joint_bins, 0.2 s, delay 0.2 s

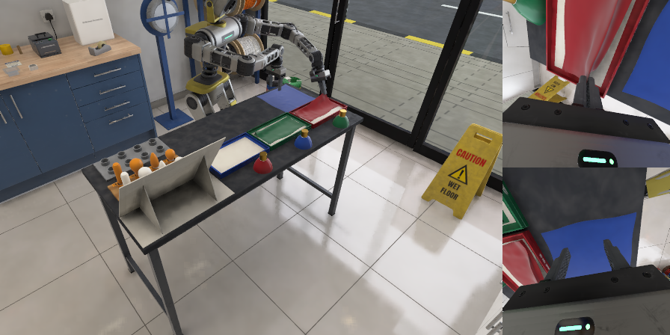R joints 82 -1 -92 89 -98 88 17, 365 89 112, 0 0 -100, -96 30 0, 63. L joints 77 42 -91 75 73 -52 -69, 613 237 73, 43 -13 -89, -85 26 -45, 3. Torso joints 422. Base. Camera 1145 -1499 967, -39 66 -64, 86 51 0

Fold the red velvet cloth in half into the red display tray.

128 128 128 128 128 128 128 145 129 127 129 126 131 124 126 1 128 128 128 128
